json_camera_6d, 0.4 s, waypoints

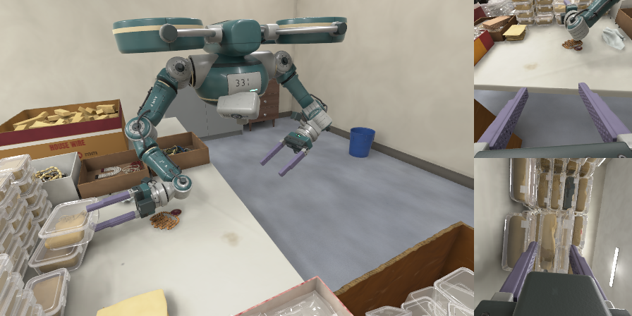R -348 147 606, -81 27 -51, -3 -91 -42, 48. L 111 27 767, -72 66 -22, -54 -34 77, 80. Camera 471, -4 -90 -42
{"right": {"position": [-0.348, 0.147, 0.606], "rotation": [0.579, 0.326, -0.747, -0.034, -0.906, -0.422], "gripper": 0.048}, "left": {"position": [0.111, 0.027, 0.767], "rotation": [-0.434, -0.677, -0.595, -0.536, -0.336, 0.774], "gripper": 0.080}}

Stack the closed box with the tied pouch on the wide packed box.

{"right": {"position": [-0.366, 0.159, 0.606], "rotation": [0.578, 0.327, -0.748, -0.035, -0.906, -0.423], "gripper": 0.039}, "left": {"position": [0.111, 0.027, 0.766], "rotation": [-0.433, -0.675, -0.597, -0.538, -0.337, 0.772], "gripper": 0.080}}
